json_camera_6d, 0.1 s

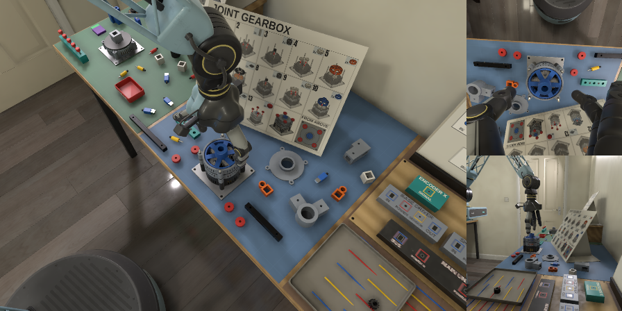R -30 -32 720, 2 52 86, -68 -62 39, 109, tips 0 -67 176, 30 122 159, 0 65 178, -30 123 159. Camera 746, -2 -52 -86
{"arm": {"position": [-0.030, -0.032, 0.720], "rotation": [-0.730, 0.594, -0.338, -0.683, -0.617, 0.391], "gripper": 0.109, "thumb": [0.000, -0.067, 0.176], "index": [0.030, 0.122, 0.159], "middle": [0.000, 0.065, 0.178], "ring": [-0.030, 0.123, 0.159]}}

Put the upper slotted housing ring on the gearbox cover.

{"arm": {"position": [-0.032, -0.031, 0.724], "rotation": [-0.733, 0.590, -0.338, -0.680, -0.620, 0.392], "gripper": 0.109, "thumb": [0.000, -0.068, 0.175], "index": [0.030, 0.125, 0.156], "middle": [0.000, 0.065, 0.178], "ring": [-0.030, 0.125, 0.157]}}
